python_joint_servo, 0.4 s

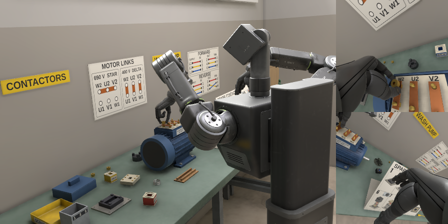R joints 170 74 -133 134 -84 81 -124, 382 -267 302, 0 0 -100, 100 0 0, 81, tips 13 -10 103, 18 89 104, 3 90 105, -11 90 102, -24 88 86. L joints 129 -3 -136 76 110 -81 118, 579 52 201, 0 0 -100, -51 -86 0, 7, tips 13 -26 105, 13 -54 106, 6 -37 62, -8 -34 55, -18 -33 50. Torso joints 641. Base. Camera -687 822 599, 82 -52 -23, -55 -84 -7
right.servo_j([2.960, 1.291, -2.328, 2.347, -1.459, 1.417, -2.169])
right.gripper.move(0.081)
right.move_thumb(0.013, -0.010, 0.103)
right.move_index(0.018, 0.089, 0.104)
right.move_middle(0.003, 0.090, 0.105)
right.move_ring(-0.011, 0.090, 0.102)
right.move_little(-0.024, 0.088, 0.086)
left.servo_j([2.248, -0.053, -2.372, 1.318, 1.922, -1.408, 2.068])
left.gripper.move(0.007)
left.move_thumb(0.013, -0.026, 0.105)
left.move_index(0.013, -0.054, 0.106)
left.move_middle(0.006, -0.037, 0.062)
left.move_ring(-0.008, -0.034, 0.055)
left.move_little(-0.018, -0.033, 0.050)
torso.move(0.641)
base.move(0.000, 0.000, 0.000)

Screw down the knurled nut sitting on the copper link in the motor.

right.servo_j([2.960, 1.286, -2.326, 2.346, -1.456, 1.416, -2.167])
left.servo_j([2.295, 0.080, -2.331, 1.524, 1.740, -1.199, 1.859])
left.gripper.move(0.000)
left.move_thumb(0.014, -0.035, 0.102)
left.move_index(0.015, -0.043, 0.103)
left.move_middle(0.006, -0.037, 0.061)
left.move_ring(-0.008, -0.034, 0.053)
left.move_little(-0.018, -0.033, 0.048)
